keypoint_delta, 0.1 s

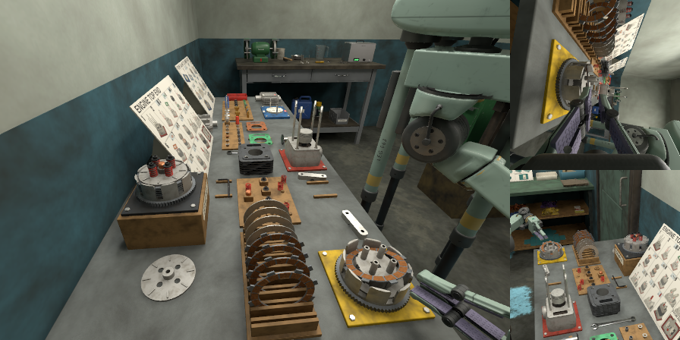R 267 335 225, -47 24 85, -11 -97 22, 12. Base. Camera 431, 0 51 86, 100 -1 0

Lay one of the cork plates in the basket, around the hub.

R498498505 B500500500
